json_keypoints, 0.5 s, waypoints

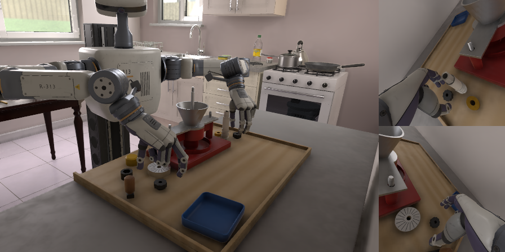R 558 -229 899, -4 4 -100, 82 57 -1, 84, tips 15 -3 125, 24 97 126, 6 97 126, -10 41 63, -22 40 57. L 488 185 885, 0 0 -100, -91 40 0, 51, tips 15 -14 124, 24 -80 126, 6 -80 125, -10 -41 63, -22 -40 56. Base. Camera 1004 -589 1210, -66 67 -34, 70 71 3
{"right": {"points": [562.7, -234.6, 1019.2, 515.2, -259.0, 899.7, 601.3, -199.9, 899.1], "thumb": [14.6, -2.8, 124.9], "index": [24.1, 96.7, 125.8], "middle": [6.2, 96.6, 126.0], "ring": [-9.9, 40.6, 62.7], "little": [-21.8, 39.6, 57.4]}, "left": {"points": [488.8, 184.8, 1005.2, 456.0, 198.9, 885.3, 520.6, 170.4, 885.0], "thumb": [15.0, -14.1, 124.4], "index": [23.6, -79.8, 125.5], "middle": [6.3, -79.6, 125.4], "ring": [-9.8, -40.8, 62.8], "little": [-21.9, -39.7, 56.2]}, "base": [0.0, 0.0, 0.000]}

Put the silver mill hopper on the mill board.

{"right": {"points": [555.3, -235.6, 1093.2, 489.3, -247.7, 979.4, 569.1, -171.5, 978.6], "thumb": [14.7, -6.2, 124.5], "index": [24.2, 99.4, 125.4], "middle": [6.2, 99.9, 125.6], "ring": [-9.9, 40.5, 65.8], "little": [-20.8, 39.6, 59.3]}, "left": {"points": [475.0, 75.3, 1172.0, 425.1, 105.3, 1052.1, 524.4, 45.4, 1051.8], "thumb": [15.0, 11.9, 123.4], "index": [23.6, -105.8, 124.5], "middle": [6.3, -106.6, 125.4], "ring": [-9.8, -39.8, 66.0], "little": [-20.9, -38.5, 60.0]}}
